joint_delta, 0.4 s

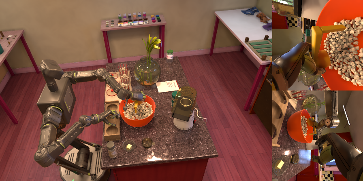R joints 127 80 -111 130 78 -36 -18, 472 -237 1168, 71 -7 -70, 34 91 25, 42, tips 15 19 124, 24 75 125, 6 76 125, -10 40 66, -21 39 59. L joints 100 -5 -99 54 55 -95 38, 624 42 1089, -2 65 -76, -100 5 7, 67, tips 17 -6 125, 21 -88 126, 4 -89 125, -13 -90 121, -28 -85 109. Torso joints 449. Base. Camera 671 -1177 2267, -3 75 -66, 100 -2 -7

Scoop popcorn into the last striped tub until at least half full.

R500500500500500500500501t500499500i500500500r500500500l500500500 L500500500500500500500485t500469496i500517500m500509499r501503500l500500500 B500500500
